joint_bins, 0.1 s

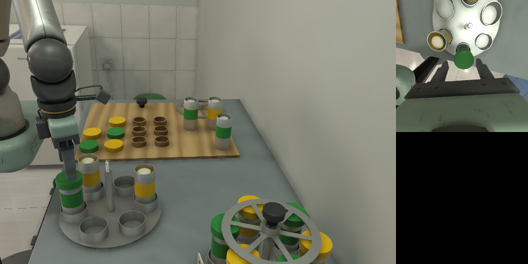R joints 15 17 -41 122 16 47 -86, 297 -314 992, 1 0 -100, 35 -94 0, 67. Torso joints 529. Base. Camera 466 -972 1414, 14 87 -47, 99 -13 5

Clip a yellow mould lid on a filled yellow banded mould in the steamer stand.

127 127 128 129 127 128 129 155 128 128 133 128
